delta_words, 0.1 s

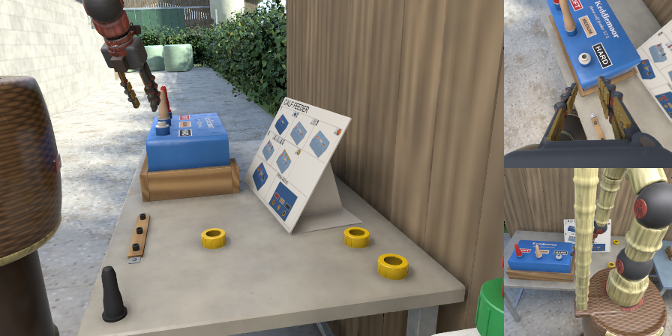R -296 141 1112, 10 85 53, 98 1 -20, 45. Camera 1197, -1 29 96, 100 4 0

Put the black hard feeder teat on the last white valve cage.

R right 5 down 18 near 63 tipnear 1 cw 7
